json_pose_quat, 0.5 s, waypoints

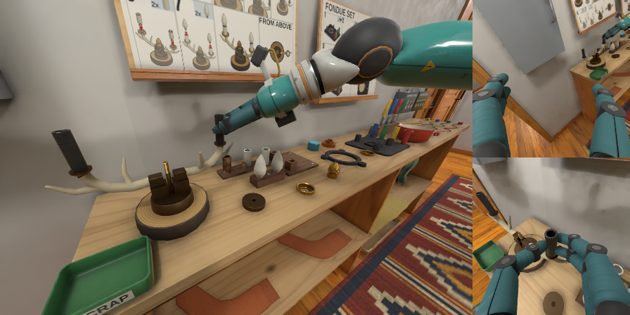R 477 -176 994, 67 56 -48, 64 -76 1, 10, tips 0 -14 144, 12 14 146, -12 13 146. L 169 443 1155, 88 -43 -20, -47 -78 -41, 126, tips 0 75 145, 12 -74 147, -12 -74 147. Base. Head -29 25. Camera 189 -45 1071, 79 -45 -42, -49 -87 0
{"right": {"position": [0.477, -0.176, 0.994], "rotation": [0.171, -0.808, -0.298, -0.479], "gripper": 0.010, "thumb": [0.000, -0.014, 0.144], "index": [0.012, 0.014, 0.146], "middle": [-0.012, 0.013, 0.146]}, "left": {"position": [0.169, 0.443, 1.155], "rotation": [0.008, 0.701, -0.332, 0.631], "gripper": 0.126, "thumb": [0.000, 0.075, 0.145], "index": [0.012, -0.074, 0.147], "middle": [-0.012, -0.074, 0.147]}, "base": [0.000, 0.000, 0.000], "head": [-0.513, 0.431]}

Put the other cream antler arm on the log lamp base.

{"right": {"position": [0.477, -0.177, 0.993], "rotation": [0.171, -0.808, -0.297, -0.479], "gripper": 0.000, "thumb": [0.000, 0.009, 0.132], "index": [0.012, -0.007, 0.137], "middle": [-0.012, -0.007, 0.137]}}
